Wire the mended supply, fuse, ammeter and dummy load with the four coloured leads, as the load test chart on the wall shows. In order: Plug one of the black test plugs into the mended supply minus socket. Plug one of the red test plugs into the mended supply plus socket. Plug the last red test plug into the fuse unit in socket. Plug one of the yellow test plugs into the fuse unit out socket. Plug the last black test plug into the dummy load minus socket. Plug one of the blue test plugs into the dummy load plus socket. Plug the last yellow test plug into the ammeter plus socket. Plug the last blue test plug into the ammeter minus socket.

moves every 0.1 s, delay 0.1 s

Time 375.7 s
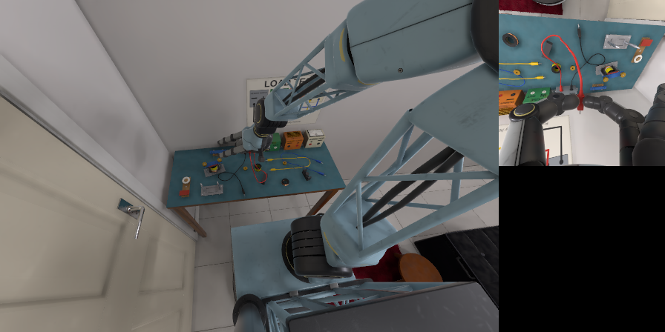C556 R504646375476594524403479487004t500484658i530626656m500511660r470626656e549499283

R508511509498500502500e456502503
R507510509499500502500e460503505
R508511509499499502500e465505509
R508511508499499502500e472505512
R508511508498499502500e477505513
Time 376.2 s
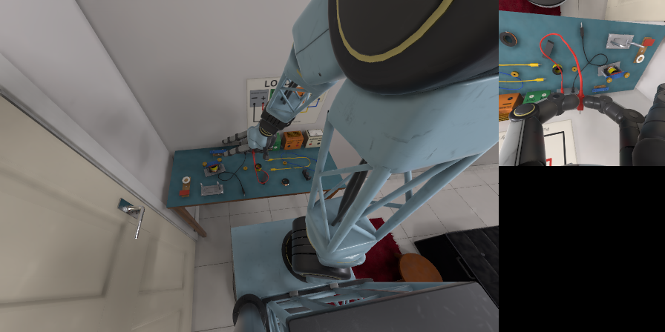C556 R507651379473594521404475487004t500484658i530626656m500511660r470626656e528501287

R507510507498499502500e481505514
R507510507498499502500e484506515
R508511507498500503500e484506517
R511514510498500503500e480509524
R512516512497499504500e478512530
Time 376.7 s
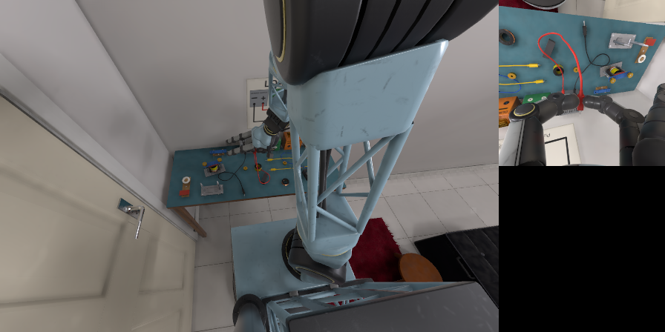C556 R511656383469593518405471487004t500484658i530626656m500511660r470626656e517505297

R513518514497498504500
R513519513496498504500
R515519514496499504500
R517522516496499505500
R518524519495499506500
